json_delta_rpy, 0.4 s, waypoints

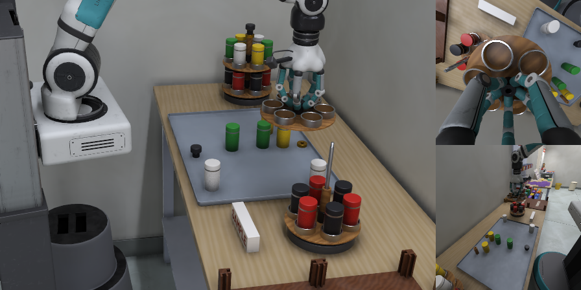R 569 -144 295, 0 1 -100, 65 76 1, 21, tips 0 -18 145, 17 -6 145, 11 16 145, -11 15 145, -18 -6 145. Base. Camera -131 -1327 873, 34 82 -46, 93 -37 3

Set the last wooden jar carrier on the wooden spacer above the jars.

{"arm": {"position": {"x": 13.9, "y": -138.7, "z": 13.2}, "rotation": {"roll": -0.4, "pitch": -0.1, "yaw": -12.0}, "grip": 0.04, "thumb": {"thumb_x": 0.0, "thumb_y": 18.8, "thumb_z": -11.9}, "index": {"index_x": -24.0, "index_y": 10.0, "index_z": -16.0}, "middle": {"middle_x": -13.0, "middle_y": -22.0, "middle_z": -16.0}, "ring": {"ring_x": 15.2, "ring_y": -22.3, "ring_z": -17.4}, "little": {"little_x": 24.4, "little_y": 8.2, "little_z": -16.5}}, "base": {"forward": -0.1, "left": 0.1, "turn_left": 0.0}}
